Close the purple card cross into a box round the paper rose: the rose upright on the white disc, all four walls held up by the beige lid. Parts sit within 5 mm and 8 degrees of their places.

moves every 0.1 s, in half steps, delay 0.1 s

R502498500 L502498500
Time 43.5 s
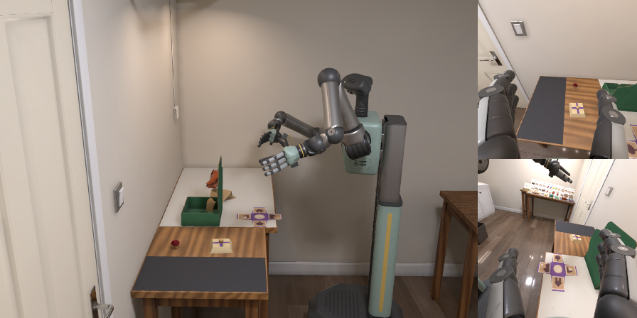C518 R546681874492521403404472502126t500425645i523574647m500574647r477574647e619693967 L526656720406532490494512599126t500576645i523426647m500426647r477426647e598578774

R502494500 L502494500
R504482499e498482500 L504482501e498484502
R504466499e498466500 L504466499e496466499
R504452501e496456499 L504452499e497458504
R502448500e494456499 L504448499e498458510
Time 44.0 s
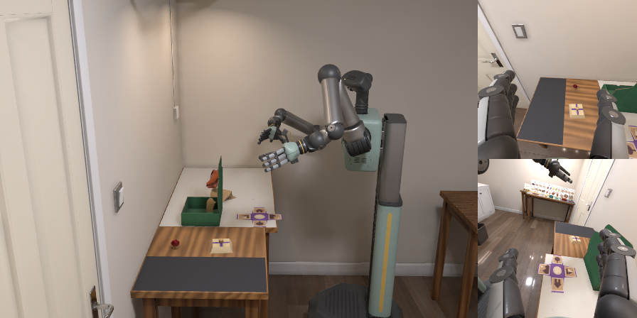C518 R546673874492521403404472502126t500425645i523574647m500574647r477574647e619687967 L526648720406532490494512599126t500576645i523426647m500426647r477426647e599572774

R502450500e494456499 L502450500e498460508
R502458500e498458500 L502458500e498462502
R502462498e498460500 L502462500e496462499
R502460498e498460498 L502460498e496462501
R504462499e498462498 L502462498e494462497
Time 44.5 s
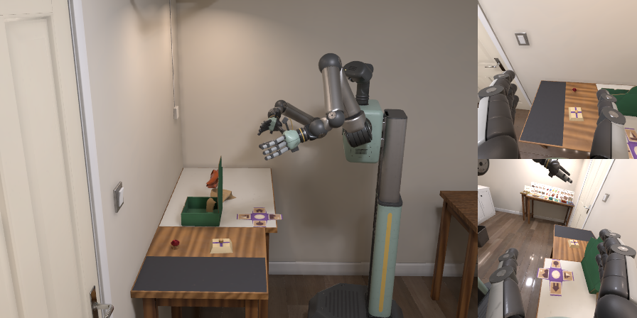C518 R546662874492521403404472502126t500425645i523574647m500574647r477574647e619675967 L526637720406532490494512599126t500576645i523426647m500426647r477426647e599560775

R504476501e502468498 L504476499e492468490
hold
R502498500 L502498500
hold
hold
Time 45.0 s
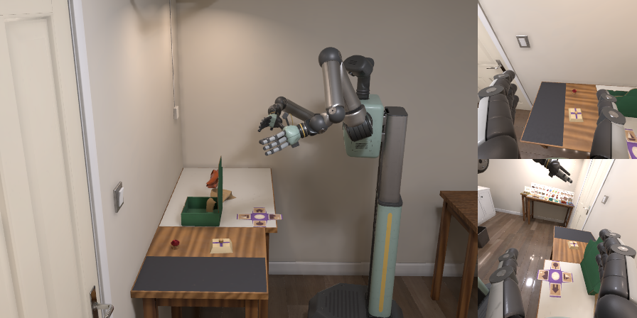C518 R546659874492521403404472502126t500425645i523574647m500574647r477574647e619671967 L526634720406532490494512599126t500576645i523426647m500426647r477426647e598556774

hold
B501501500
B503505502
B506512504
B509519506
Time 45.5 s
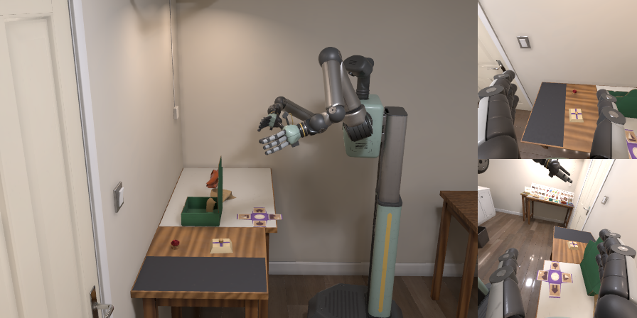C518 R545659872493521402404472501126t500425645i523574647m500574647r477574647e617671964 L525633718406532489493512599126t500576645i523426647m500426647r477426647e597556771

B512525508
B515531511
R501498494 B519538513
B521543514
B523548516
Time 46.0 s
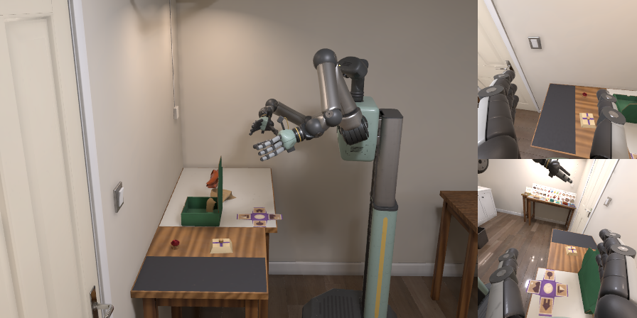C518 R529659847498521402404472496126t500425645i523574647m500574647r477574647e599671945 L517634692407532485488512599126t500576645i523426647m500426647r477426647e587556752

B525551518
B527556519
B528559519
B529561520
B530562521
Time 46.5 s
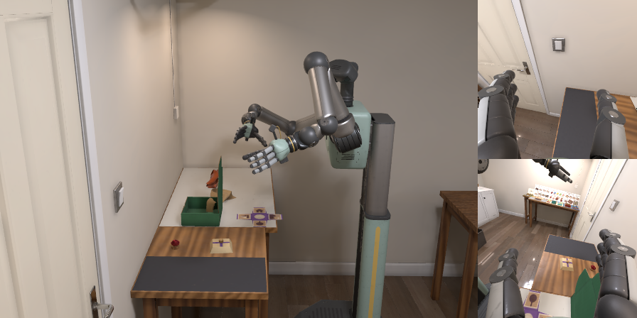C518 R510659811504521402404472490126t500425645i523574647m500574647r477574647e571671912 L508634656408532479482512598126t500576645i523426647m500426647r477426647e574556718

B531562521
B531563522
B530563521
B529561520
B528558520
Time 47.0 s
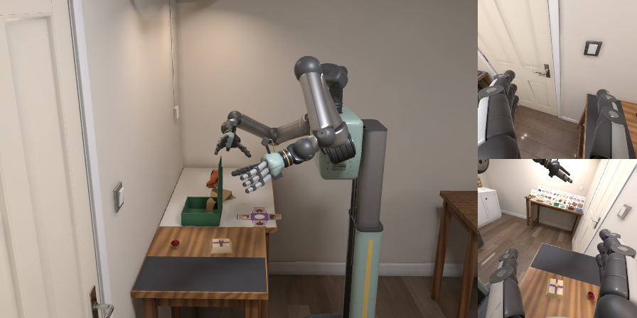C518 R490659767512521403406472482126t500425645i523574647m500574647r477574647e543671873 L501634612410532471474512596126t500576645i523426647m500426647r477426647e562556680

B527555519
B525551517
B523547516
B520542514
B518537512
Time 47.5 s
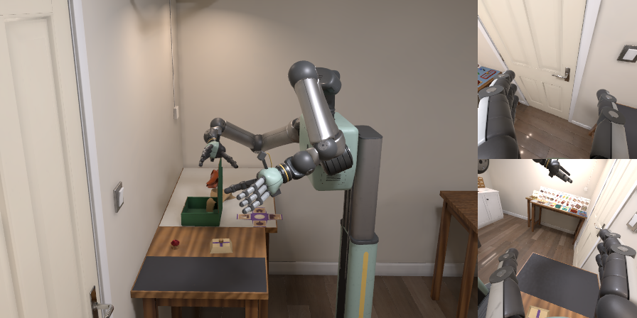C518 R477659731518521404407472476126t500425645i523574647m500574647r477574647e523671840 L498634577412532466468511594126t500576645i523426647m500426647r477426647e554556649

B515530510
B512524509
B509517506
B505511503
hold
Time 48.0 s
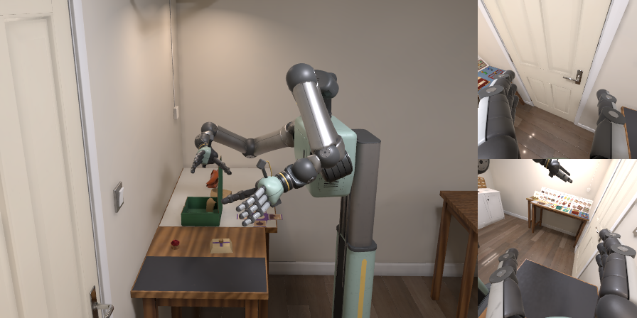C518 R472659715521521405408472473126t500425645i523574647m500574647r477574647e515671826 L497634561413532463465511593126t500576645i523426647m500426647r477426647e551556635

hold
hold
hold
hold
hold
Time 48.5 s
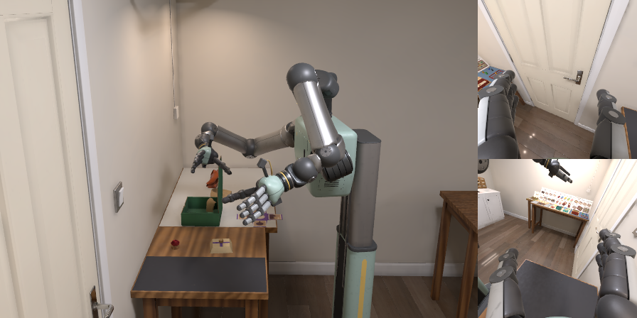C518 R472659716521521405408472474126t500425645i523574647m500574647r477574647e515671825 L498634562413532463465512593126t500576645i523426647m500426647r477426647e551556635

hold
hold
hold
hold
hold
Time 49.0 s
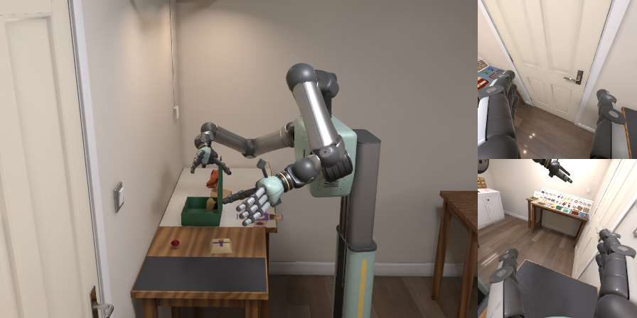C518 R472659715521521405408472474126t500425645i523574647m500574647r477574647e515671825 L498634562413532463465512593126t500576645i523426647m500426647r477426647e551556635

Ri500505498r500505498
Ri500514493r500514493
Ri500523487r500523487
hold
Ri500513491r500513491
Ri500510492r500510492
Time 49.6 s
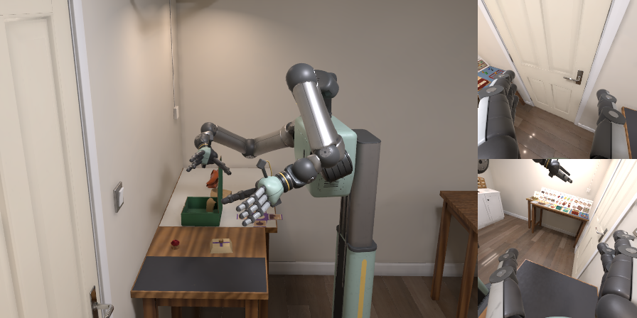C518 R472659715521521405408472473126t500425645i523596634m500574647r477596634e515671825 L498634562413532463465512593126t500576645i523426647m500426647r477426647e551556635

hold
hold
hold
R502502498502500502500
R503512493505500507500
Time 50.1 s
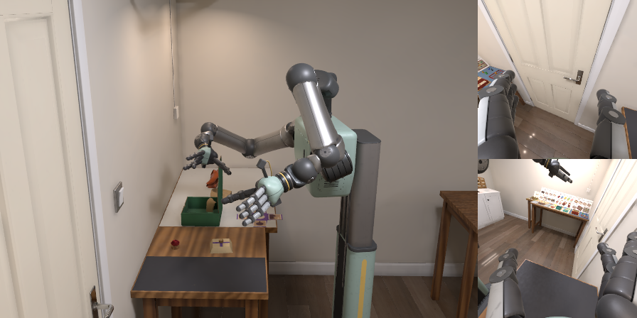C518 R472659715521521405408472473126t500424645i523603629m500574647r477603629e515671825 L497634562413532463465512593126t500576645i523426647m500426647r477426647e551556635

R505528487510500512500
R508544481515500517500e492490498
R508556477518498524500e490484500
R508570477523498531500e488480500
R510582480528496536500e486480497
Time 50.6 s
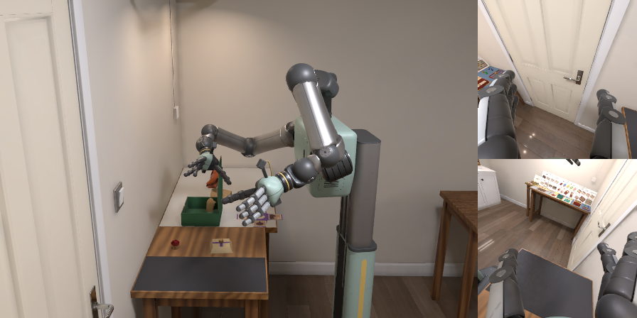C518 R473671710517536408413461468126t500424645i523603629m500574647r477603629e513668825 L498634562413532463465512593126t500576645i523426647m500426647r477426647e551556635

R511592486533494541500e485478495
R511600496536490546500e484474497
R511606508539486550500e486472499
R510604520541482551500e486474497
R510602532543478551500e486472497
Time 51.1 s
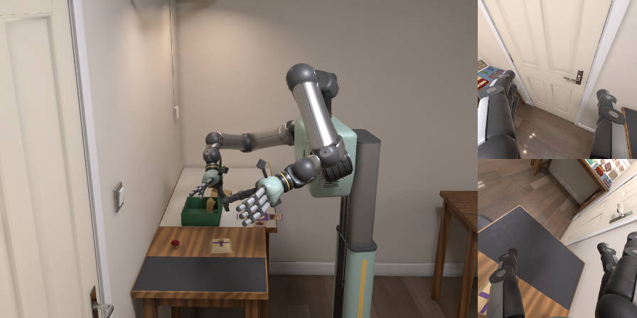C518 R475703710501571430442443441126t500424645i523603629m500574647r477603629e509662825 L498634562413532463465512593126t500576645i523426647m500426647r477426647e551556635

R508594544543476551500e488468500
R508586554543474549500e489468502
R508578565544472547500e491470502
R505566568543472543500e491470502
R505554568541472541500e494476501
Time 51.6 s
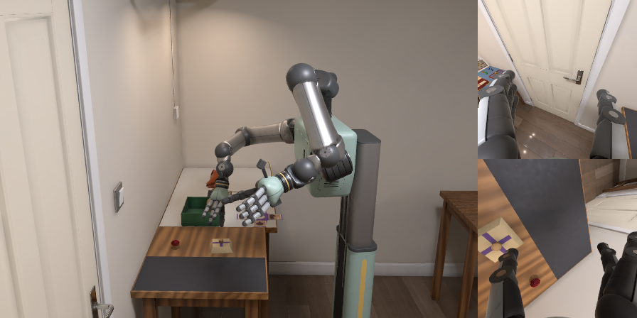C518 R476727726477589461486458410126t500424645i523603629m500574647r477603629e507653826 L498634562413532463465512593126t500576645i523426647m500426647r477426647e551556635

R505542568540472536500e493476503
R506532566537474532500e496478501
R505524560532478526500e498480502
R506518552528480522500e496482501
R504510542523484517500e496488499
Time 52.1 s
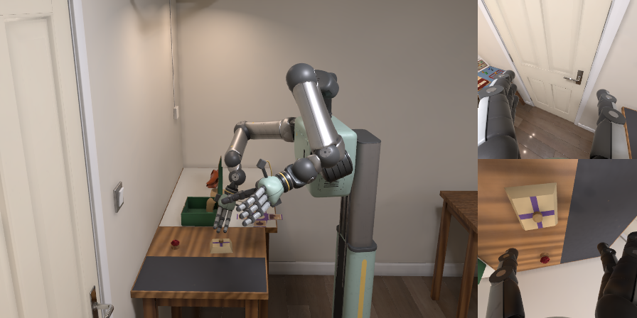C518 R476735742459590482515487402126t500424645i523603629m500574647r477603629e507648827 L498634562413532463465512593126t500576645i523426647m500426647r477426647e551556635

R504506531518488512500e496492499
R504504521511492506500e498492500
R502500511506496503500
hold
hold
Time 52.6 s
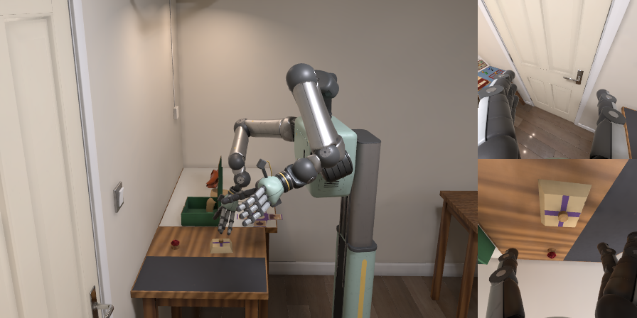C518 R476737748454588489524500403126t500424645i523603629m500574647r477603629e506646827 L497634562413532463465512593126t500576645i523426647m500426647r477426647e551556635

hold
hold
R504498501
hold
hold
R507510497t500501500m500499500
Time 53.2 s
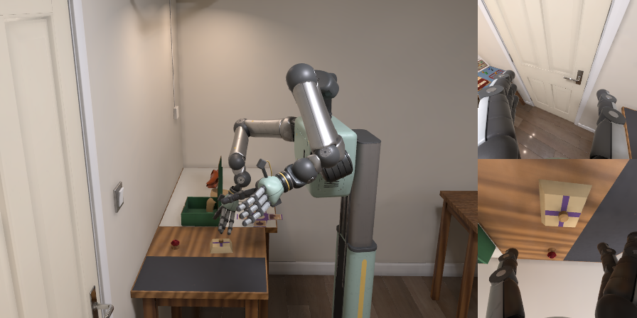C518 R477737748454588489524500403126t500424645i523603629m500574647r477603629e506646827 L498634562413532463465512593126t500576645i523426647m500426647r477426647e551556635

R512526492t500505500m500495500
R517544485500498500500t500508500m500492500
R520556483t500510500m500490500
R517554487500498500500t500510500m500490500
R509544494t500509500m500490500
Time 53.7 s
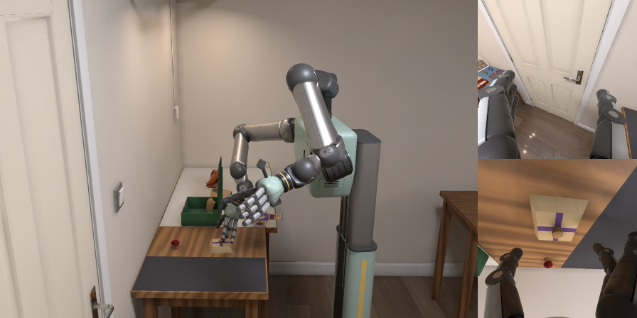C518 R480750745454588489525500403107t500436646i523603629m500561647r477603629e506654824 L497634562413532463465512593126t500576645i523426647m500426647r477426647e551556635

R504528499t500507499m500489499
R504516501t500506499m500489499
Rt500506500m500489500
R502502500t500507500m500489500
R502500500t500508500m500489500
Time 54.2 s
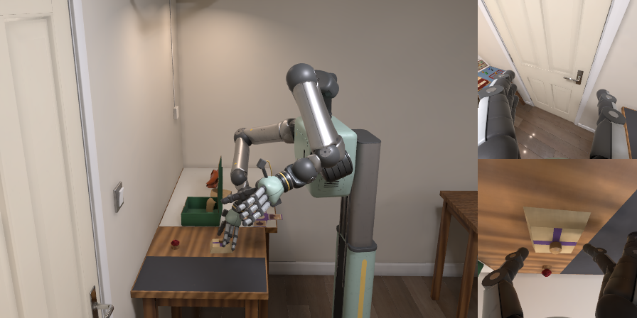C518 R481753744454588488525500403085t500444645i523603629m500547647r477603629e506657824 L498634562413532463465512593126t500576645i523426647m500426647r477426647e551556635

Rt500509500m500488500
Rt500509500m500488500
Rt500509500m500488500
Rt500509500m500495500
Rt500509500m500495500
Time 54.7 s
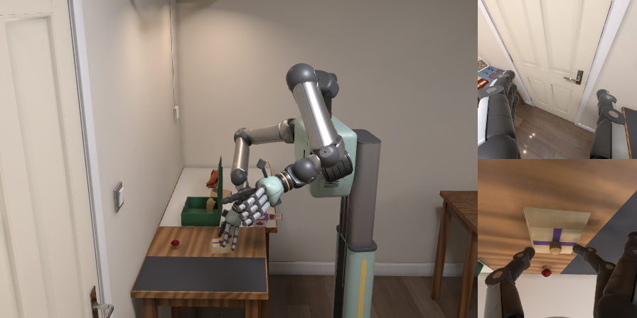C518 R481753744454588488525500403057t500455645i523603629m500531647r477603629e507657824 L498634562413532463465512593126t500576645i523426647m500426647r477426647e551556635

Rt500509500
Rt500510500
Rt500504500
Rt500508498i500497502m500487497r500497502
Rt500502499i500499500m500499500r500499500
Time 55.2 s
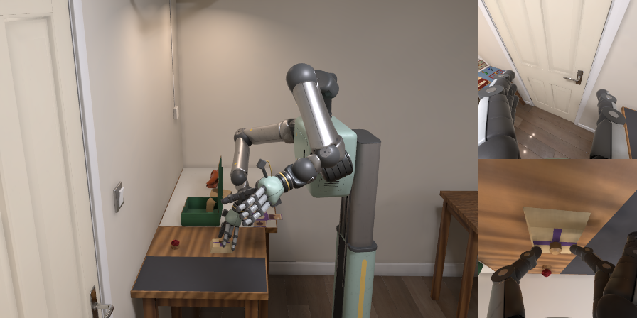C518 R481753744454588488525500403043t500465645i523602629m500526646r477602629e507657824 L498634562413532463465512593126t500576645i523426647m500426647r477426647e551556635

Rt500505500i500501500m500500501r500501500
R500498500t500504500m500501501e496496497
R498498502m500496501e497494495
Rt500504500m500495500e498496498
Rt500504500m500495500
